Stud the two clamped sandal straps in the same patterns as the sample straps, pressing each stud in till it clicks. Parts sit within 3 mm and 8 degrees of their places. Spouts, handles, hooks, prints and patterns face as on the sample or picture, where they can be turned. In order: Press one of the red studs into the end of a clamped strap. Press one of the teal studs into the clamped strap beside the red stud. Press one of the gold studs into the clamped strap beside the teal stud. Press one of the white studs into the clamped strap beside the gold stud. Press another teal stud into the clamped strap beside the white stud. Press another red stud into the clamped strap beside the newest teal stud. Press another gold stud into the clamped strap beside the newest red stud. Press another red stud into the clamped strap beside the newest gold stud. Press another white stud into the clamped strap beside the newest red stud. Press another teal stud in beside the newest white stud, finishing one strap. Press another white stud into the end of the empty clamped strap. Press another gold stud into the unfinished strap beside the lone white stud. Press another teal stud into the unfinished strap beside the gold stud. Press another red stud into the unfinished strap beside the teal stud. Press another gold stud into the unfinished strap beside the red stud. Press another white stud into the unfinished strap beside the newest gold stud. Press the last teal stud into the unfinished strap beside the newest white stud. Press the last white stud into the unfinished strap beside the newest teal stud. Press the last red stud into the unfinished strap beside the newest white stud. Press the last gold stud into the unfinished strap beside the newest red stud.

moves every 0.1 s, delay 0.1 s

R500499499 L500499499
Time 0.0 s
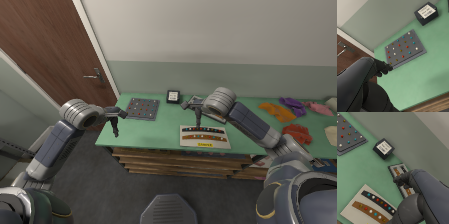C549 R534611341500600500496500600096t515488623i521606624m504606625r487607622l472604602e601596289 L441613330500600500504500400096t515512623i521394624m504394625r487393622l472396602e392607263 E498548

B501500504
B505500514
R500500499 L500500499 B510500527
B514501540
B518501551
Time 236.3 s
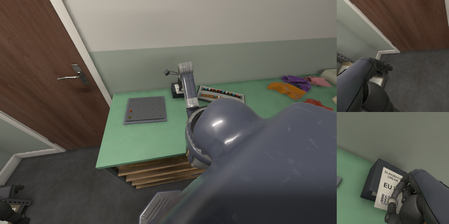C549 R527623415499600500514500599002t518534607i518557609m507545563r490543556l478542551e536617327 L386613255500600500576500435096t515512623i521394624m504394625r487393622l472396602e402607174 E450548

R551499502500508499500
R552498502500508499500
R552499503500507500500
R551499502500507500500e518492501
R551499502500507500500
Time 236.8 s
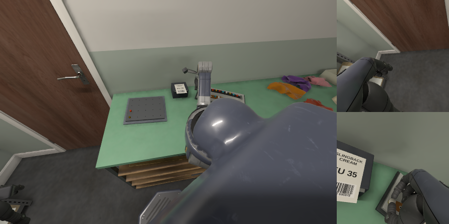C549 R556623417500600500528501596002t518534607i518557609m507545563r490543556l478542551e545614327 L386613255500600500576500435096t515512623i521394624m504394625r487393622l472396602e402607174 E450548

R551500502501506500500
R550504502501506499500
R547510502500505499500
R537522501500503500500
R525531500
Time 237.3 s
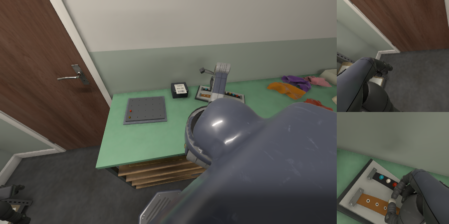C549 R581629419499600500537501593002t518534607i518557609m507545563r490543556l478542551e552610327 L386613255500600500576500435096t515512623i521394624m504394625r487393622l472396602e402607174 E450548

R512529499
R504520499
R500509499
hold
hold
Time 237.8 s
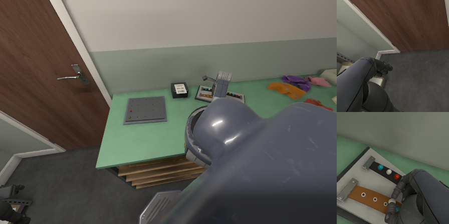C549 R585639419500600500537500593002t518534607i518557609m507545563r490543556l478542551e552613325 L386613255500600500576500435096t515512623i521394624m504394625r487393622l472396602e402607174 E450548

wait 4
R499499498
hold
hold
hold
R501502500
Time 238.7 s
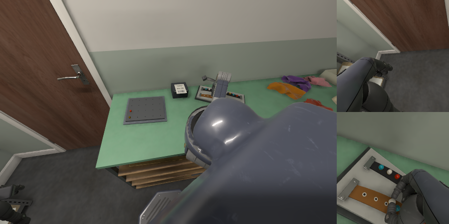C549 R584639419500600500537500593002t518534607i518557609m507545563r490543556l478542551e552613325 L386613255500600500576500435096t515512623i521394624m504394625r487393622l472396602e402607174 E450548

R501505500
R501506500
R500506499
R500505499
R500503499
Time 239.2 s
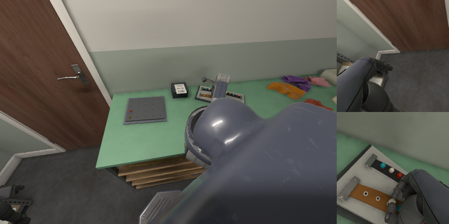C549 R585643419500600500537500593002t518534607i518557609m507545563r490543556l478542551e551613324 L386613255500600500576500435096t515512623i521394624m504394625r487393622l472396602e402607174 E450548

R500501499
hold
hold
R501500499t501509494i502491494r500500501
R501501499t501516490i503485490m500499501r500499501l501500501
R500502499t502519488i504482488
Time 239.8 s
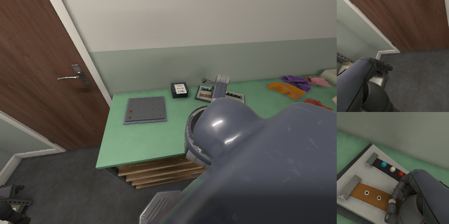C549 R585643419500600500537500593002t518534606i519557608m507545563r490543556l478542551e551614324 L386613255500600500576500435096t515512623i521394624m504394625r487393622l472396602e402607174 E450548

R500502499t501515491i503486491m500500499r500500499l500500499
R500504499m500501499l500500499
R500506499t501517490i503484490
R500508499t502519488i504482488
R500510499t502521487i504481486
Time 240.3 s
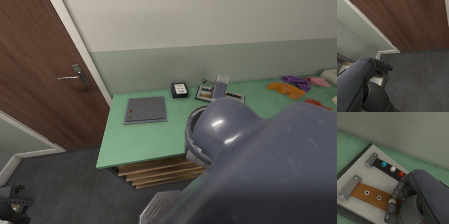C549 R585644420500600501537499593002t518534606i519557608m507545562r490543556l478542551e551614325 L386613256500600500576500435096t515512623i521394624m504394625r487393622l472396602e402607175 E450548

R500512499t502522486i504480485
R500515499
R500517499i504480486
R500518499
R500520500
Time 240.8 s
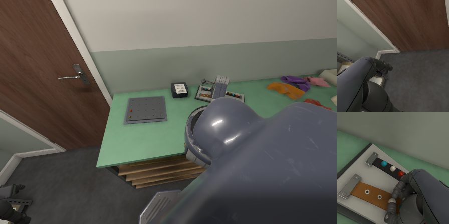C549 R585644420501600502537498593002t518534606i519557608m507545562r490543555l478542551e551614325 L386614256501600500576500435096t515512623i521394624m504394625r487393622l472396602e403607175 E450548

R500522500
R500524500
R500526500
R500526500
R500526500
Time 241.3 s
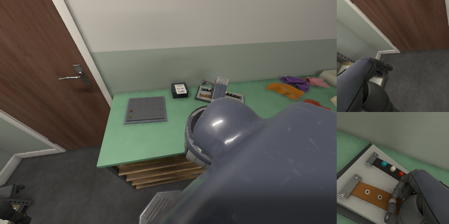C549 R586644421501600503537497593003t518534605i519558607m507545562r490543555l478542551e552614326 L387614257501600500576500435096t515512623i521394624m504394625r487393622l472396602e403607177 E450548

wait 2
R500517500t501511495i502489494
R500509500t500500501i500499500
R500503500t500498500i500501500
R500497500t500497500i500502500
R500487499
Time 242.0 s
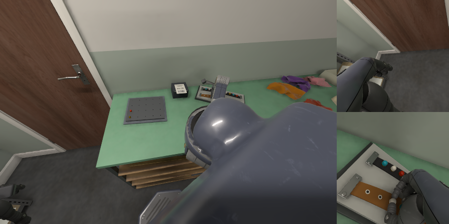C549 R585644419500600500537500593004t518533605i519558607m507545562r490543555l478542551e551614324 L386613256500600500576500435096t515512623i521394624m504394625r487393622l472396602e402607174 E450548

R499478498e506494503
R496467497500498500500t500501500i499503500m500499504r500499504l500499503
R490459496500495500500t500501501i499503501m500498507
R476463493500494500500m500498507r500498506l501498506
R462473490500494500500m500500506r500499504l501499503
